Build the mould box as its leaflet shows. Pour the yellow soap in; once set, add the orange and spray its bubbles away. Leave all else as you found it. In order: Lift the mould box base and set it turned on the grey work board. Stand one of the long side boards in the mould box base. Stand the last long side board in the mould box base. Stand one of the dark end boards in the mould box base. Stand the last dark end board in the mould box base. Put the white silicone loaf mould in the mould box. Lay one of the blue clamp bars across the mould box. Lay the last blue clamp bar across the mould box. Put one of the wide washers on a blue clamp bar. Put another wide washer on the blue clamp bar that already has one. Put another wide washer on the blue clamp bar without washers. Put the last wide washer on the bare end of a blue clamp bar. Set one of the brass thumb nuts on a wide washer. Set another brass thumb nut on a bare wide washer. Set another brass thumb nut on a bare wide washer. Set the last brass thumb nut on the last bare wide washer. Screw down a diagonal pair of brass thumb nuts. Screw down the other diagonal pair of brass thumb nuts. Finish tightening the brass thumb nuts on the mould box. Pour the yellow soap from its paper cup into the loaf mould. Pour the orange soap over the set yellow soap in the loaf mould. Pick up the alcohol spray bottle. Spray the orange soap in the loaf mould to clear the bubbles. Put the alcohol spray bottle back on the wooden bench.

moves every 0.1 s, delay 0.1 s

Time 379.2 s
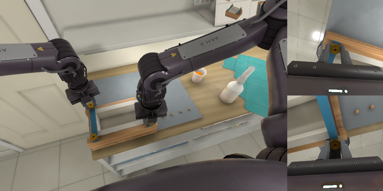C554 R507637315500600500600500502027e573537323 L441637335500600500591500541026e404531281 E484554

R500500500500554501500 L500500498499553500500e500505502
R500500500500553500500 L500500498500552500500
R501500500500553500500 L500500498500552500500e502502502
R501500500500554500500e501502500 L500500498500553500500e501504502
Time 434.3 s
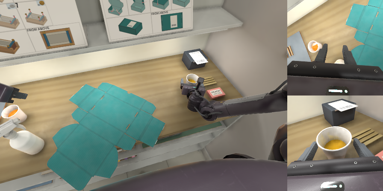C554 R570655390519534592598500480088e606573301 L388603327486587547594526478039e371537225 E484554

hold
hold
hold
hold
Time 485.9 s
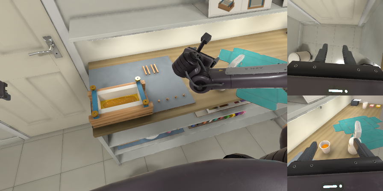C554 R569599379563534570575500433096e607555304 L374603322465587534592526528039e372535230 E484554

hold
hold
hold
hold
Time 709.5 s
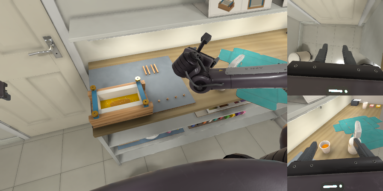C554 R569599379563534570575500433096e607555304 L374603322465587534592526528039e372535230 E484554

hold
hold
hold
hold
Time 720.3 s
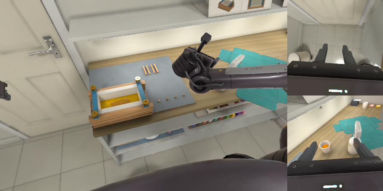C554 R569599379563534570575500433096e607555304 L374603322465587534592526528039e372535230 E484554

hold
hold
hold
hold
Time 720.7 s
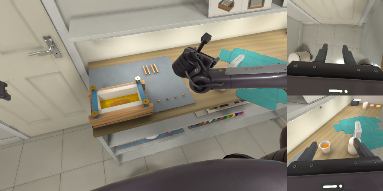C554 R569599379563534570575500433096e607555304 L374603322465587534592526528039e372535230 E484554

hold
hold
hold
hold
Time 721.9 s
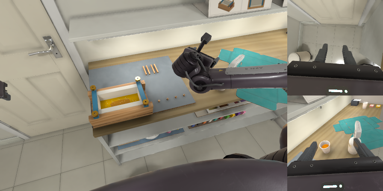C554 R569599379563534570575500433096e607555304 L374603322465587534592526528039e372535230 E484554

hold
hold
hold
hold
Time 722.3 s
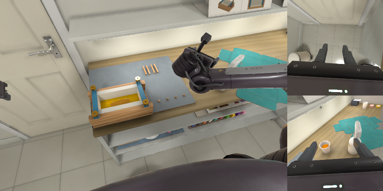C554 R569599379563534570575500433096e607555304 L374603322465587534592526528039e372535230 E484554

hold
hold
hold
hold
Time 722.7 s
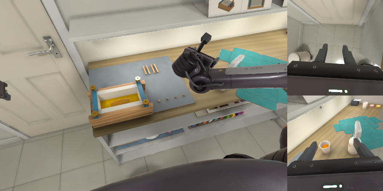C554 R569599379563534570575500433096e607555304 L374603322465587534592526528039e372535230 E484554

hold
hold
hold
hold
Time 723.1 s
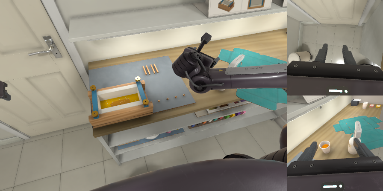C554 R569599379563534570575500433096e607555304 L374603322465587534592526528039e372535230 E484554

hold
hold
hold
hold
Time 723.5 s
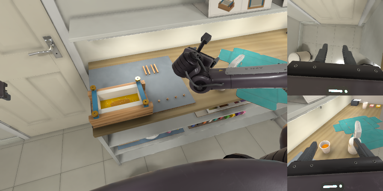C554 R569599379563534570575500433096e607555304 L374603322465587534592526528039e372535230 E484554

hold
hold
hold
hold
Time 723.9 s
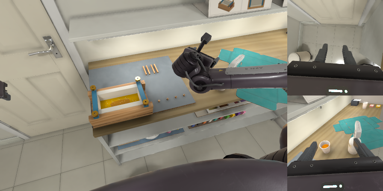C554 R569599379563534570575500433096e607555304 L374603322465587534592526528039e372535230 E484554

hold
hold
hold
hold
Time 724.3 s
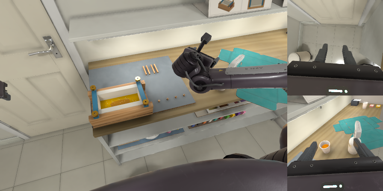C554 R569599379563534570575500433096e607555304 L374603322465587534592526528039e372535230 E484554

hold
hold
hold
hold
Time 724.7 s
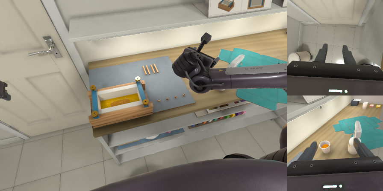C554 R569599379563534570575500433096e607555304 L374603322465587534592526528039e372535230 E484554

hold
hold
hold
hold
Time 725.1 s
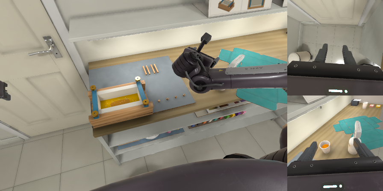C554 R569599379563534570575500433096e607555304 L374603322465587534592526528039e372535230 E484554

hold
hold
hold
hold
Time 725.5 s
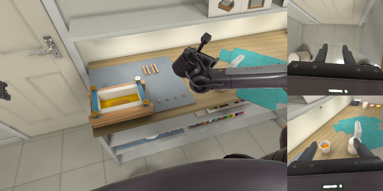C554 R569599379563534570575500433096e607555304 L374603322465587534592526528039e372535230 E484554

hold
hold
hold
hold
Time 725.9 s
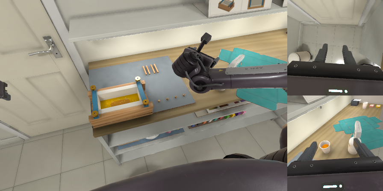C554 R569599379563534570575500433096e607555304 L374603322465587534592526528039e372535230 E484554

hold
hold
hold
hold
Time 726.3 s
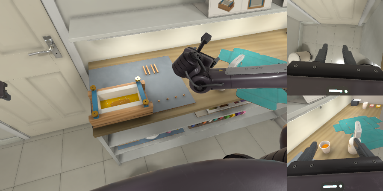C554 R569599379563534570575500433096e607555304 L374603322465587534592526528039e372535230 E484554

hold
hold
hold
hold
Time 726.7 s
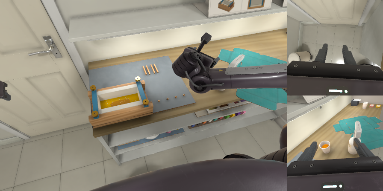C554 R569599379563534570575500433096e607555304 L374603322465587534592526528039e372535230 E484554

hold
hold
hold
hold
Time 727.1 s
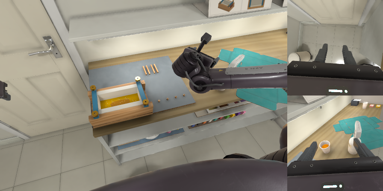C554 R569599379563534570575500433096e607555304 L374603322465587534592526528039e372535230 E484554

hold
hold
hold
hold
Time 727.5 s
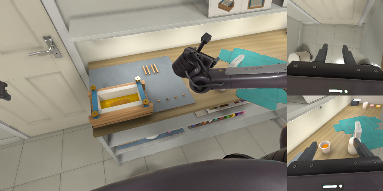C554 R569599379563534570575500433096e607555304 L374603322465587534592526528039e372535230 E484554

hold
hold
hold
hold
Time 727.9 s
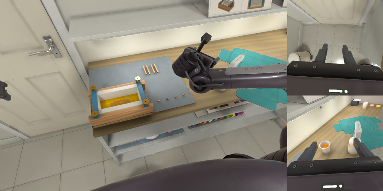C554 R569599379563534570575500433096e607555304 L374603322465587534592526528039e372535230 E484554

hold
hold
hold
hold
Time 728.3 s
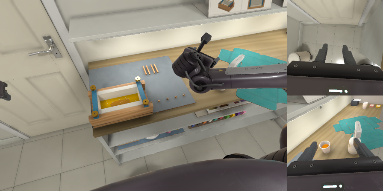C554 R569599379563534570575500433096e607555304 L374603322465587534592526528039e372535230 E484554

hold
hold
hold
hold
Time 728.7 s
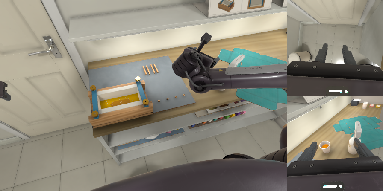C554 R569599379563534570575500433096e607555304 L374603322465587534592526528039e372535230 E484554

hold
hold
hold
hold
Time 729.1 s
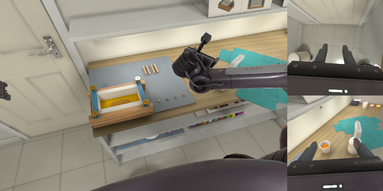C554 R569599379563534570575500433096e607555304 L374603322465587534592526528039e372535230 E484554

hold
hold
hold
hold
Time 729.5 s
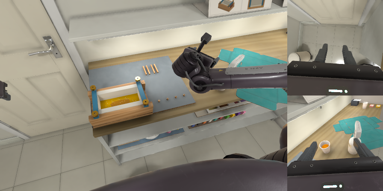C554 R569599379563534570575500433096e607555304 L374603322465587534592526528039e372535230 E484554

hold
hold
hold
hold
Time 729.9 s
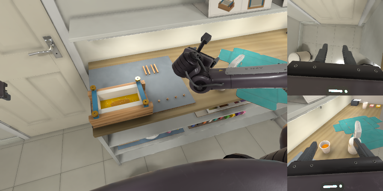C554 R569599379563534570575500433096e607555304 L374603322465587534592526528039e372535230 E484554

hold
hold
hold
hold
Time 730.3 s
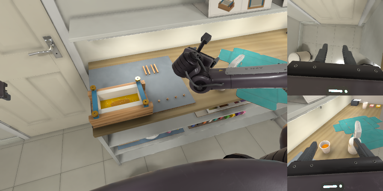C554 R569599379563534570575500433096e607555304 L374603322465587534592526528039e372535230 E484554

hold
hold
hold
hold
